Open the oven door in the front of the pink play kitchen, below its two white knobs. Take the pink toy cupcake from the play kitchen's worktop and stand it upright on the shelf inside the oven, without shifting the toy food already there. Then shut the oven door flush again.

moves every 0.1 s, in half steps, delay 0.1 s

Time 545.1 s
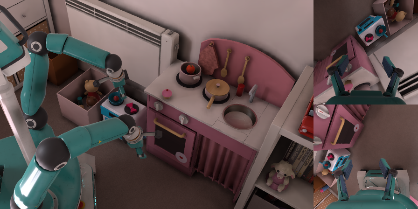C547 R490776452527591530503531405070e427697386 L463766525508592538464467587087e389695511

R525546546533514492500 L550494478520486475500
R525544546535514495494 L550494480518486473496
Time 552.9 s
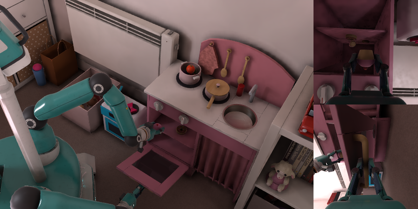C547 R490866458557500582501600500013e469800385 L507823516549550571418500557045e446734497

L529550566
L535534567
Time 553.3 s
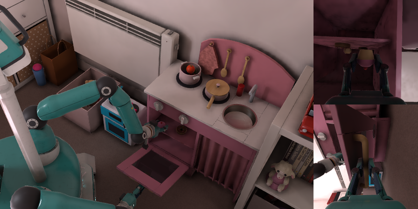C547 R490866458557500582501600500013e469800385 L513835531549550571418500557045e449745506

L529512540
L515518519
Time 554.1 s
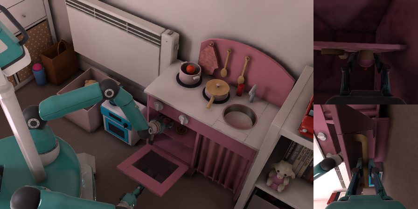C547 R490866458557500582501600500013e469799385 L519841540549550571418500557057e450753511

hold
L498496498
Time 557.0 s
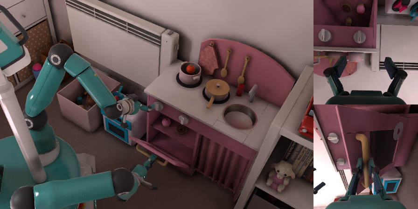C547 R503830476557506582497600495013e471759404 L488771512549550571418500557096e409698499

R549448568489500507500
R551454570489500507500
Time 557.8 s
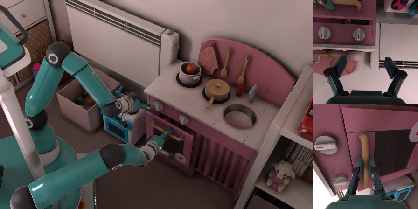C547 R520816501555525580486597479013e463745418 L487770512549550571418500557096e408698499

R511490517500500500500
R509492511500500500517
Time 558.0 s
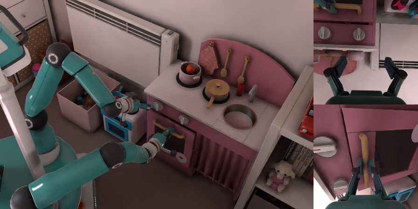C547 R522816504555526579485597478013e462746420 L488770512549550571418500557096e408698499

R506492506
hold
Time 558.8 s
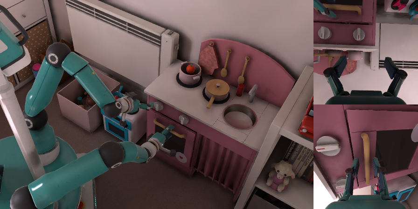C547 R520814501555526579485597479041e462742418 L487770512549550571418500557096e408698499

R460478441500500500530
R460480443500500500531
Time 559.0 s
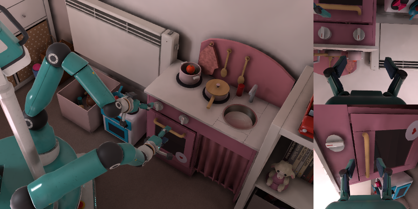C547 R516812495555526579485597479065e462737413 L487770512549550571418500557096e408698499

R466482451
R475486464
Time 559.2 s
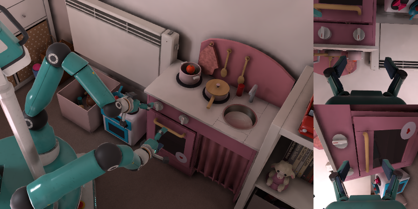C547 R511810489555526579485597479092e461733409 L487770512549550571418500557096e408698499

R485492481
R494496494
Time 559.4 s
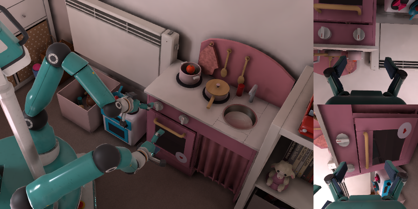C547 R508808484555526579485597479096e460731406 L487770512549550571418500557096e408698499

hold
hold
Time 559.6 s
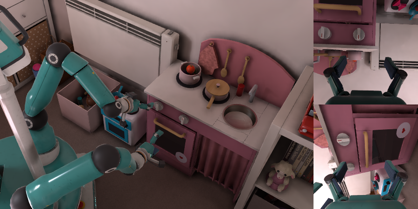C547 R508808484555526579485597479096e460730405 L487770512549550571418500557096e408698499

hold
hold
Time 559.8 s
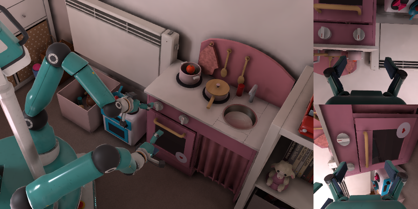C547 R508808484555526579485597479096e460730405 L487770512549550571418500557096e408698499

hold
hold
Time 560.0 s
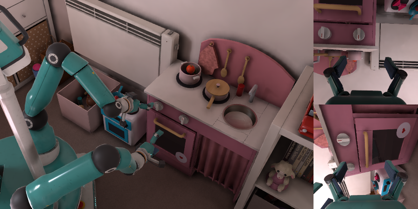C547 R508808484555526579485597479096e460730405 L487770512549550571418500557096e408698499

hold
hold
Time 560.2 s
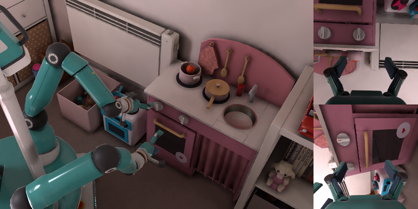C547 R508808484555526579485597479096e460730405 L487770512549550571418500557096e408698499

done
